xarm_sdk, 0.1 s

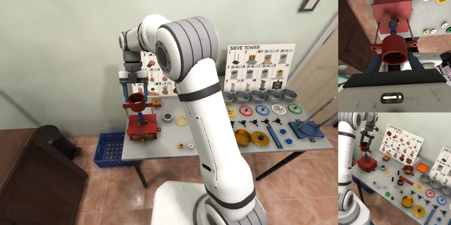R 449 335 252, -48 -6 -87, 14 -99 0, 70. Base. Camera 0 157 731, 63 5 -78, 8 -100 0
arm.set_servo_cartesian([449.0, 335.1, 252.3, -179.8, 29.1, 8.0])
arm.set_gripper_position(538)
base.move(0.0, 0.0, 0.0)

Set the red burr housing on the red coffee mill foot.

arm.set_servo_cartesian([449.0, 334.5, 245.7, -179.8, 29.1, 8.0])
arm.set_gripper_position(456)
base.move(-0.1, 0.0, 0.0)
